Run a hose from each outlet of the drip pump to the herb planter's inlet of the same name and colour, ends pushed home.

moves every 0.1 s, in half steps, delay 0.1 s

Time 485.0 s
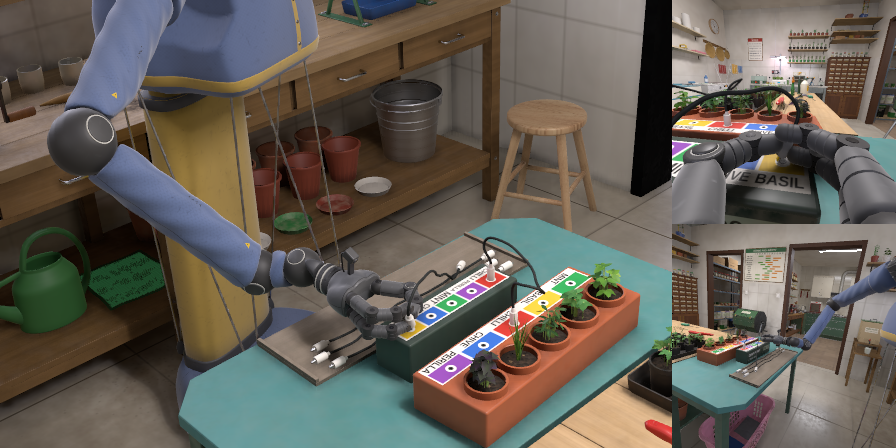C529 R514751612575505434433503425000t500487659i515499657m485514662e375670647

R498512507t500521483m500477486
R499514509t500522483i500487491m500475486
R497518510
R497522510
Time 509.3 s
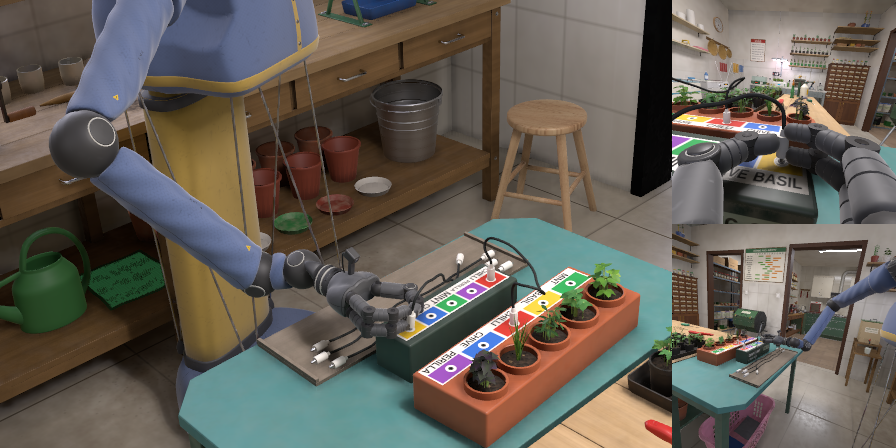C529 R514751612575503434434497425005t500484659i515509661m485513660e375672648

hold
Rt500512493
R499500504t500518488i500484489m500486492
R499502504t500522485i500480487m500482490
R499506504
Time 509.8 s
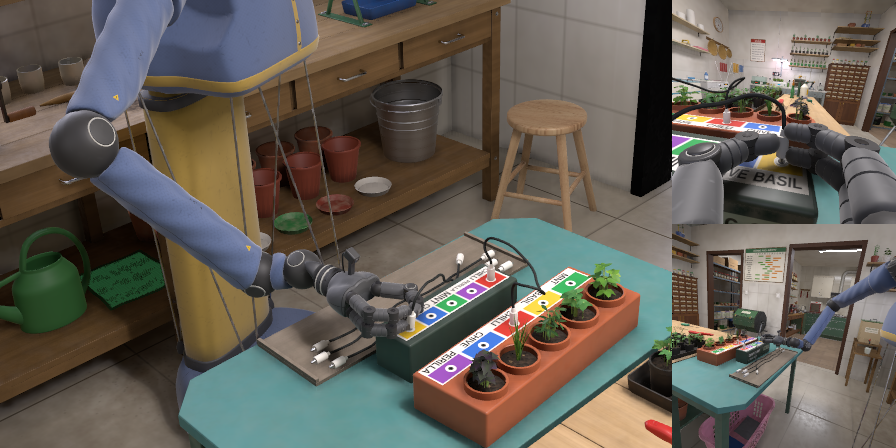C529 R514751612575503434434496425005t500484659i515509661m485513660e375672648

R499510504t500523484i500479486
R498512505m500481489
R498516507
R498518507
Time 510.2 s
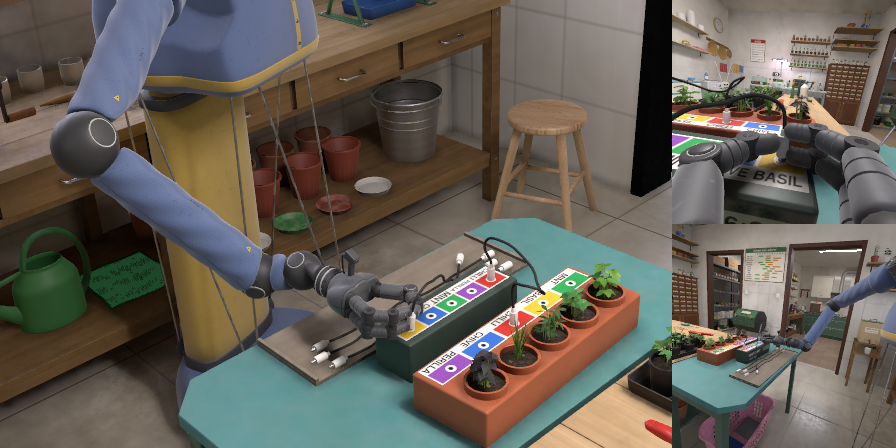C529 R514752612575503433434497425004t500485659i515510662m485513660e376672648

R498522507
R498522507
R498520507
hold
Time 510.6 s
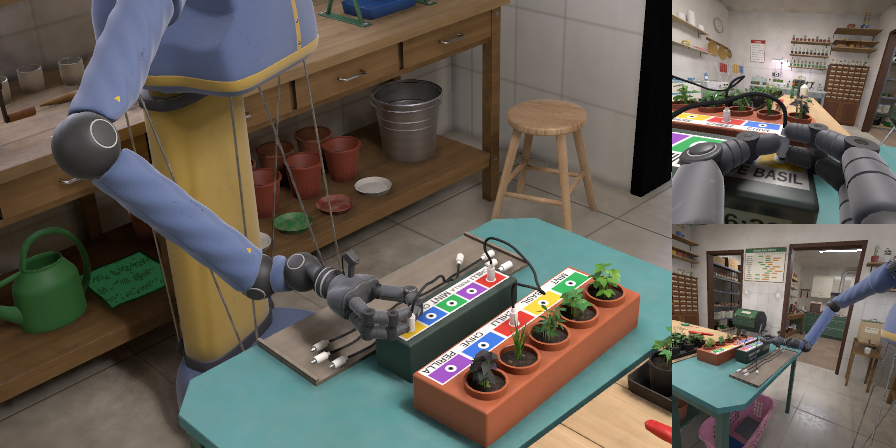C529 R514752612575503433434496425004t500485659i515510662m485513660e376673648

hold
R499510504t500522485i500479487
R499502503502500499500t500518488i500482489m500484492
R501498502t500515490i500484491m500486493
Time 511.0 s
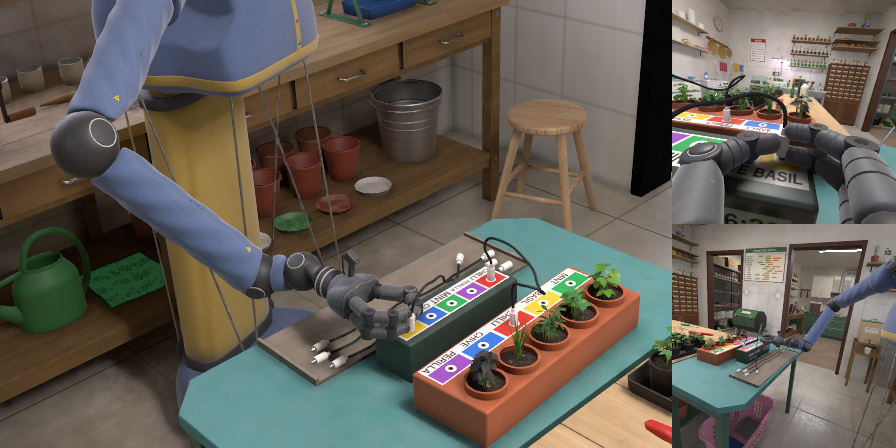C529 R514752612575503434434496425004t500485659i515510662m485513660e375672648

Rt500512493i500487493m500489495
R501498504t500509495i500490495m500492497
Rt500506497i500493496m500495498
R501498504t500505497i500494497m500496498
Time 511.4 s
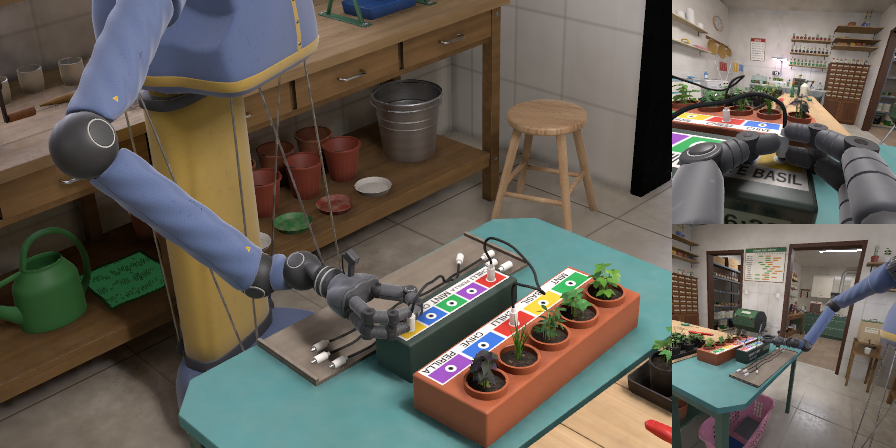C529 R514752612575503433434496425004t500484659i515509662m485513660e375672648

Rt500504498m500496499
Rt500503498i500495497m500497499
R501492502
R501486502
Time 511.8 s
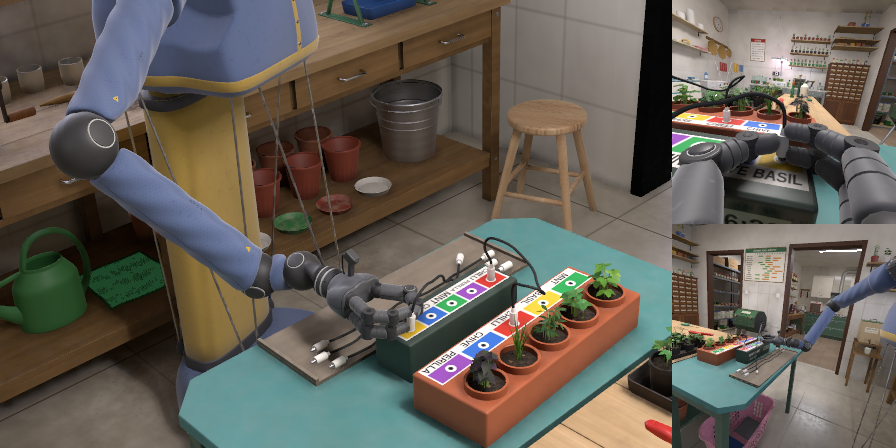C529 R514752612575503434434497425005t500484659i515509662m485513660e375672648

Ri500496498e505492496
hold
R501496504t500503499
R499498504
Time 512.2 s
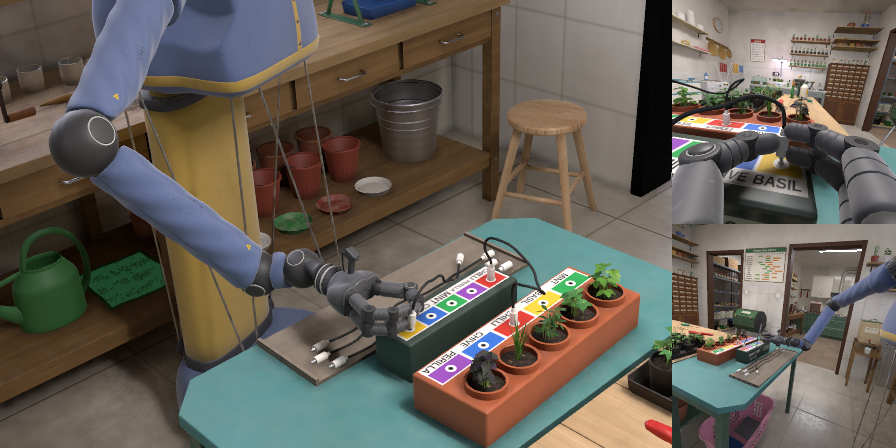C529 R514751612575503433434497425005t500484659i515509662m485513661e376671648

hold
Rm500498499
hold
R499498503
hold
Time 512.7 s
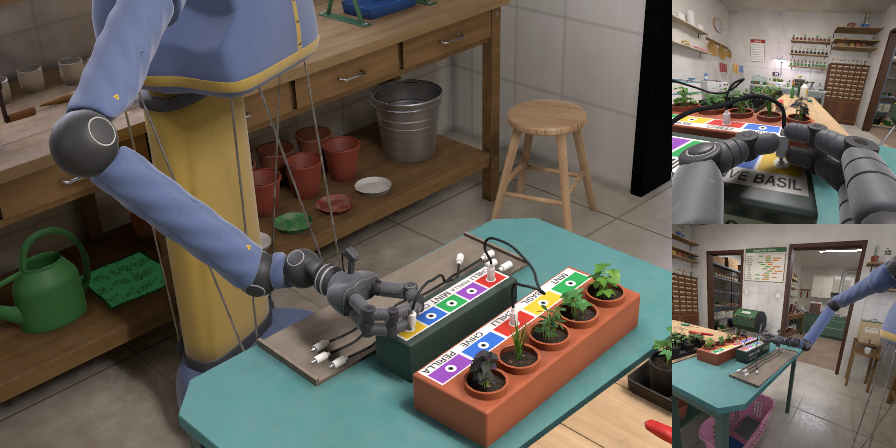C529 R514751612575503433434497425005t500483660i515509662m485513661e375671648

hold
R499496503
R499498503t500504498m500497499
R499502503t500506497i500494497m500496498
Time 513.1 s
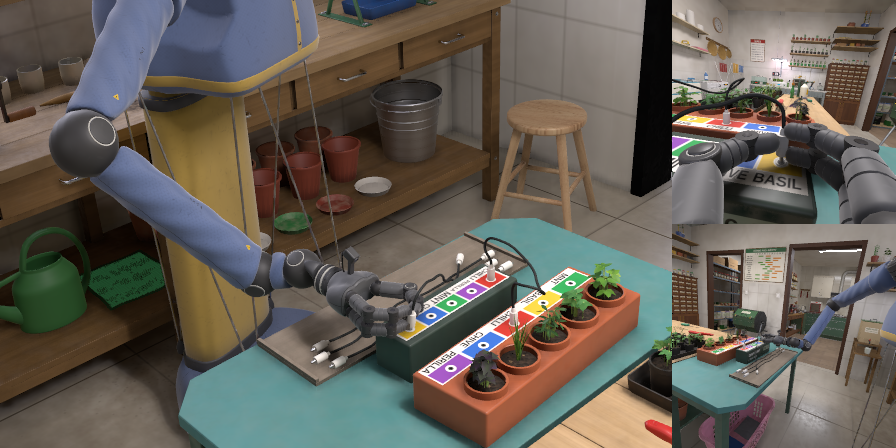C529 R514751612575503433434497425005t500483660i515509662m485513661e375671648

R499506503t500504498i500495498m500497499
R501506502t500501499i500498499m500499500
Rt500499500i500501500m500501500
Rt500497500i500502499m500503500
